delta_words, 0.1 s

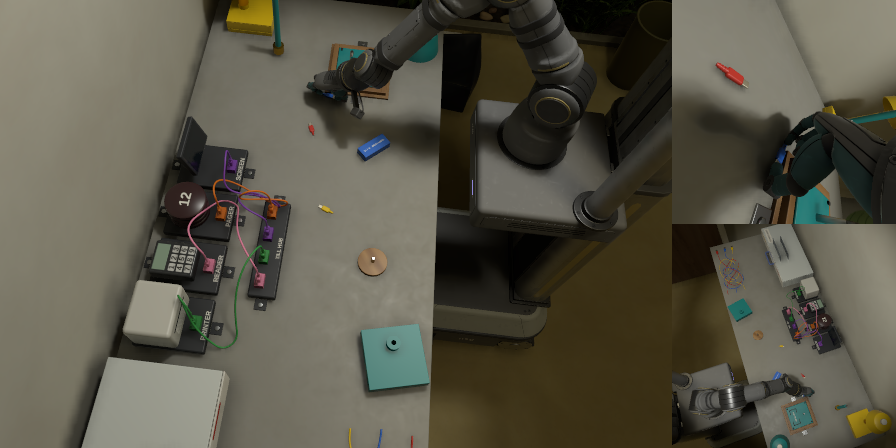R 26 1047 851, 10 95 28, -94 0 35, 18, tips 14 18 90, 14 60 91, 6 37 57. Base. Camera 1047, 4 90 44, 100 -4 0

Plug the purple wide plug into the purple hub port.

R up 2 near 10 cw 5 close 15t501504499i500495499m500500500 B500500500
